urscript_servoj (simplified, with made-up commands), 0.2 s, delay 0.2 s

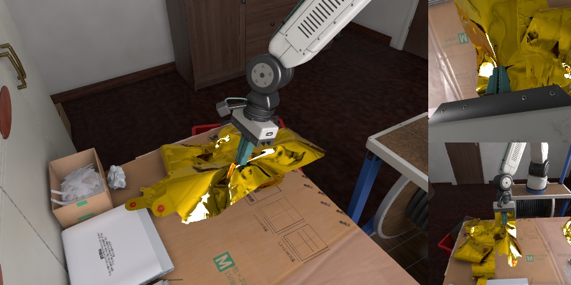R joints 36 22 121 29 25 -64, 706 -316 158, 33 2 -94, 5 -100 0, 2. Camera 974 162 688, -29 -70 -65, -90 44 -7
servoj([0.6297, 0.3784, 2.1080, 0.5060, 0.4431, -1.1168])
rq_move(251)

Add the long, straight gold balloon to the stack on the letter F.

servoj([0.7552, 0.5028, 1.9114, 0.4945, 0.5303, -1.1998])
rq_move(246)
